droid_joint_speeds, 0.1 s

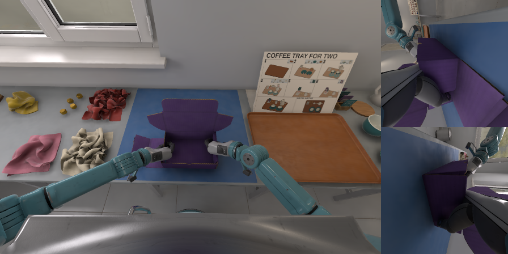R joints 5 23 -31 98 43 -34 -86, 442 -108 808, 71 -1 -71, 1 100 0, 3, tips 14 38 124, 16 56 124, 3 56 125. L joints 19 40 -61 99 7 -16 -33, 426 111 804, 76 -1 -65, 1 100 0, 1, tips 12 -37 123, 22 -52 125, 2 -53 124. Torso joints 383. Base. Head 0 56. Camera 113 0 1427, 56 0 -83, 0 -100 0

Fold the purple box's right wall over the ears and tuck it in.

[0.00, 0.00, 0.00, 0.00, 0.00, 0.00, 0.00, 1.00, 0.000, 0.000, 0.000, 0.000, 0.000, 0.000, 0.000, 0.000, 0.000, 0.00, 0.00, 0.00, 0.00, 0.00, 0.00, 0.00, 0.96, 0.000, 0.000, 0.000, -0.005, -0.009, 0.001, 0.000, 0.000, 0.000, 0.000, 0.000, 0.000, 0.00, 0.00, 0.00]
